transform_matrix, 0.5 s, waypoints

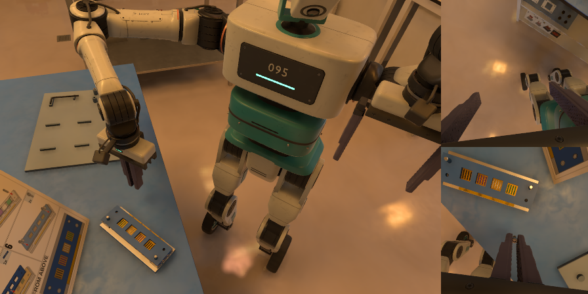R 429 -226 83, -1 0 -100, 7 -100 0, 9. L 263 264 315, 0 0 -100, 0 -100 0, 128. Base. Camera 737 162 745, -61 -30 -74, -51 86 7
right matrix: 0.998 0.070 -0.006 0.429 0.070 -0.998 -0.004 -0.226 -0.006 0.003 -1.000 0.083; gripper: 0.009
left matrix: 1.000 0.001 0.001 0.263 0.001 -1.000 0.001 0.264 0.001 -0.001 -1.000 0.315; gripper: 0.128
base: 0.000 0.000 0.000

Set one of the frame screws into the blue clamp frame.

right matrix: 0.870 0.493 0.006 0.503 0.493 -0.870 -0.001 -0.096 0.005 0.004 -1.000 0.081; gripper: 0.000
left matrix: 1.000 0.001 0.001 0.263 0.001 -1.000 0.000 0.264 0.001 0.000 -1.000 0.315
